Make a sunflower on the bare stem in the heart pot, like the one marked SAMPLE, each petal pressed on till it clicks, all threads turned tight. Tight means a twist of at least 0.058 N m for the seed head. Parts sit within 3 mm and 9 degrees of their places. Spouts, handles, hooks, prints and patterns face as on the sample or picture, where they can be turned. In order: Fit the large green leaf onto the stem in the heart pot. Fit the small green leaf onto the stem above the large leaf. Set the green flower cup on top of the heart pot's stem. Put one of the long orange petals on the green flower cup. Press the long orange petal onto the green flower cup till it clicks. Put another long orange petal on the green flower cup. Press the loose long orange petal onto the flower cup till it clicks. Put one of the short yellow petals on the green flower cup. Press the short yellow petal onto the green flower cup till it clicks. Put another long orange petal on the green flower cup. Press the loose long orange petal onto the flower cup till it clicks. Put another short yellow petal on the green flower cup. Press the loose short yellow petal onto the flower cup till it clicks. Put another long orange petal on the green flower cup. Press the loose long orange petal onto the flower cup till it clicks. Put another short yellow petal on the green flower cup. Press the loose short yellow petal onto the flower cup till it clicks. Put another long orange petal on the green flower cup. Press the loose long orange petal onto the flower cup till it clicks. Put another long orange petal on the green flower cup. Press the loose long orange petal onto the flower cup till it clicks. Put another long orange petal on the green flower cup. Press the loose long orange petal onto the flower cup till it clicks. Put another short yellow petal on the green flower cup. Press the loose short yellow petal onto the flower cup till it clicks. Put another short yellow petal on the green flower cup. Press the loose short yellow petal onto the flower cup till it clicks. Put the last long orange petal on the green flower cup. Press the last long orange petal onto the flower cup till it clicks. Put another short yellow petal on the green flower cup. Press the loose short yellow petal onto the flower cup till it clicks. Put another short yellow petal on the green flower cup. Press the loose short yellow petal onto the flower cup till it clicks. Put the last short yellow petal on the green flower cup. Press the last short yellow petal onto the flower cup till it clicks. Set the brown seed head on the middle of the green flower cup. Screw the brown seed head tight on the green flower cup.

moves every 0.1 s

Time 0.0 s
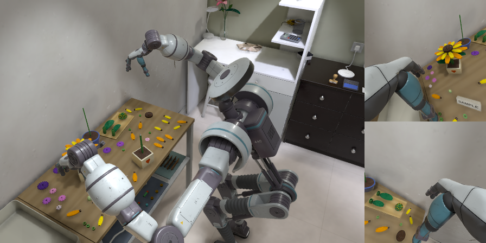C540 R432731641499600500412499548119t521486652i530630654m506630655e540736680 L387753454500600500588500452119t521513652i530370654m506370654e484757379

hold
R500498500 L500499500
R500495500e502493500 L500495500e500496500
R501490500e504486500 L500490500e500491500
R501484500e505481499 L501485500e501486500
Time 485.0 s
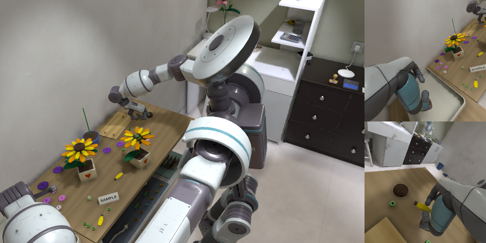C540 R431810617503600500600497496007t524538633i526576635m508554588e498705604 L368733396500600500566500425014t524466633i526418635m509446593e466671298

R502483488500498500500
R503476481500496500500
R504469472499495500500
R505464466499494500500i500498499
R505462463499494499500e505475509
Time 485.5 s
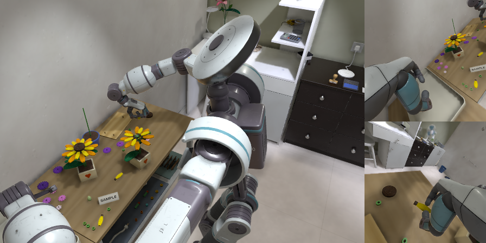C540 R432794604502600500600498505007t524538633i526576635m508554588e504698609 L368733396500600500566500425014t524466633i526418635m509446593e466671298

R505463462498494499500e499469506
R504464461498493499500i500499500e495466504
R505464460498493499500e493464501
R506466459499494499500e491466499
R505464459499494499500e489463497
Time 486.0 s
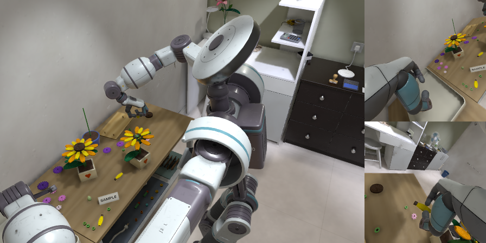C540 R435775583502600499599499517007t524538633i526576635m509554588e502680611 L368733396500600500566500425014t524466633i526418635m509446593e466671298

R506467458498494498500e488471495
R505467457498494498500e490480495
R505468456498494499500e487477493
R506470456499493499500e484472490
R505471455499493499500e483476488
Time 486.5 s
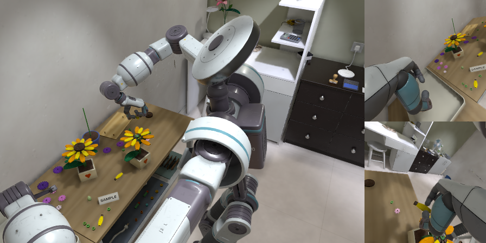C540 R438758560503600498596498529007t524538633i526576635m509554588e496666608 L368733396500600500566500425014t524466633i526418635m509446593e466672298

R505472453499494499500e482483487
R506478451498494499500e478480484
R506481450498494499500e474475480
R505487450499494499500e472482477
R506498451499494499500e472496477
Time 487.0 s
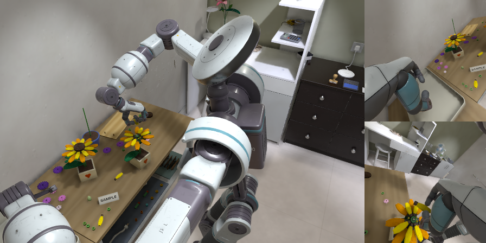C540 R442749534504600497592498539007t524538633i526576635m509554588e484655599 L368733396500600500566500425014t524466633i526418635m509446593e466672298

R505513459499494499500e474507480
R504526470498495499500e477514483
R502533482498495499500
R500531492499496500500
R500524497
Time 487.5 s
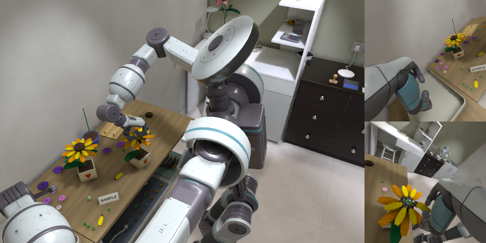C540 R443763522505600497588497547007t524538633i526576635m509554588e473662590 L368733396500600500566500425014t524466633i526418635m509446593e466672298

R501516499499499500500
R501508500
R502505500
hold
R501502501
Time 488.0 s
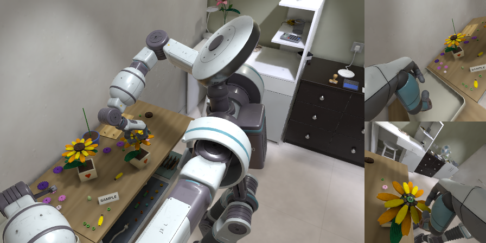C540 R444766522505600496588497548007t524538633i526576635m509554588e472665590 L368733396500600500566500425014t524466633i526418635m509446593e466672297

R501501501
R501501500
hold
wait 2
R503502501
R505504501
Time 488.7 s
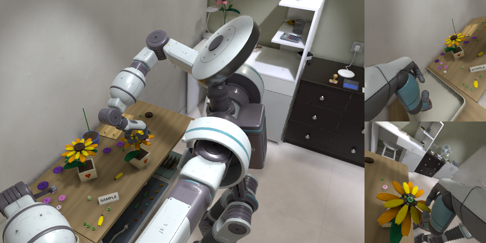C540 R444767522505600496588497548007t524538633i526576635m509554588e473666590 L368733396500600500566500425014t524466633i526418635m509446593e466672297

R506505501
R506505501
R504505501
R502505501
R501505500
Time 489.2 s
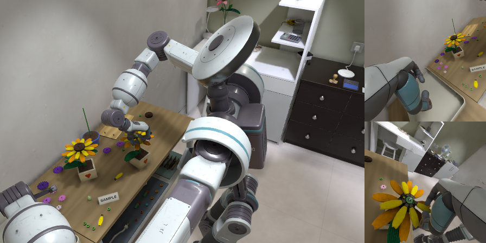C540 R447769522505600496588497548007t524538633i526576635m509554588e474667591 L368733396500600500566500425014t524466633i526418635m509446593e466672298

R500504500
hold
R500501500
hold
hold
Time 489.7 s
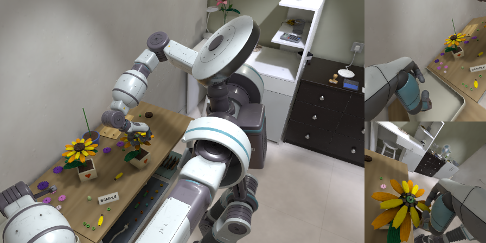C540 R447771522505600496588497548007t524538633i526576635m509554588e473668591 L368733396500600500566500425014t524466633i526418635m509446593e466672298

hold
hold
R500500501
R501500502
R501500502
hold
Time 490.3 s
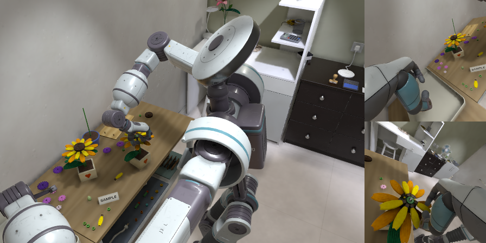C540 R447771523505600496588497548007t524538633i526576635m509554588e474668591 L368733396500600500566500425014t524466633i526418635m509446593e466672298

R500501501
R499501501499500499500
hold
hold
R500501499499500500500
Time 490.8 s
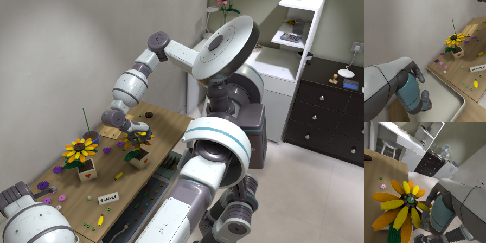C540 R447771523506600495588497548007t524538633i526576635m509554588e474668592 L368733396500600500566500425014t524466633i526418635m509446593e466672298

hold
hold
hold
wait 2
Rt500501500
Rt499500500i500499500
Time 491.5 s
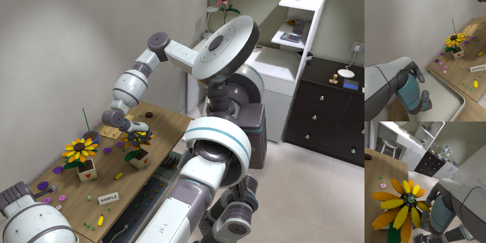C540 R447771523506600494588497548007t524538633i526576635m509554588e474669592 L368733396500600500566500425014t524466633i526418635m509446593e466672298

Rt500499500i500501500
hold
Rt501498500i500502500
Rt500498500i500502500
Rt500496500i499504500
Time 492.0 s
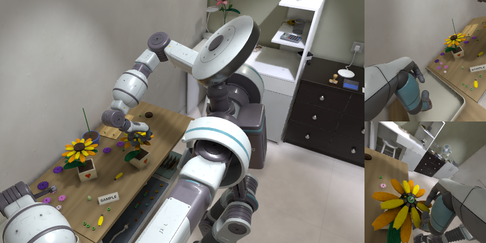C540 R447771523506600494588497548010t524535633i526578635m508554588e474669592 L368733396500600500566500425014t524466633i526418635m509446593e466672298

Rt500498500i499505500m500500502
Rm500500503
Rm500500504
R500498500
R501494500
